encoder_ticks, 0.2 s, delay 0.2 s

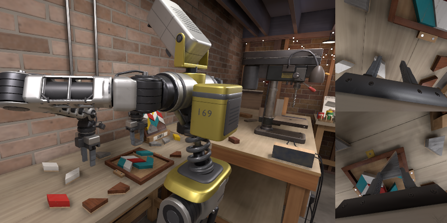R joints 81 24 -98 106 -102 84 88, 377 -53 87, 0 -5 -100, -8 -100 5, 49. L joints 92 52 -114 113 -99 68 -25, 389 214 68, 0 0 -100, -100 -4 0, 51. Torso joints 475. Base. Camera -287 553 439, 60 -78 -20, -79 -62 4
2968,2316,937,3252,893,3006,3051,49,3090,2634,746,3334,927,2822,1763,51,475,0,0,2048

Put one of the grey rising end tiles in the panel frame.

2938,2176,925,3338,864,3041,3251,44,3099,2684,729,3252,965,2804,1753,51,475,0,0,2048
